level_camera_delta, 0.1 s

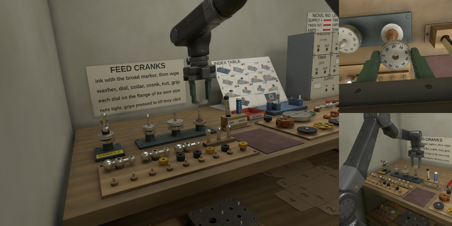R 107 135 772, 1 100 -1, 93 0 37, 49. Camera 1129, -2 22 97, 100 8 0

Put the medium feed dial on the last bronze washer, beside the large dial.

R490500506501500501491
